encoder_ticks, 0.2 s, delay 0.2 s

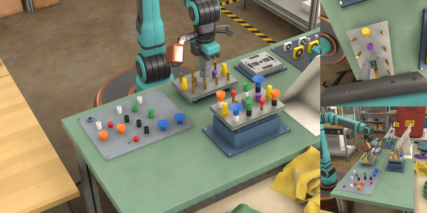R joints -15 -4 107 0 77 83, 588 141 78, -1 0 -100, 93 38 -1, 19. Camera 2078 -114 1068, -80 5 -60, 11 99 -6
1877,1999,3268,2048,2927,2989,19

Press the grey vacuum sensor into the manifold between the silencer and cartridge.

1879,2000,3282,2048,2912,2988,10
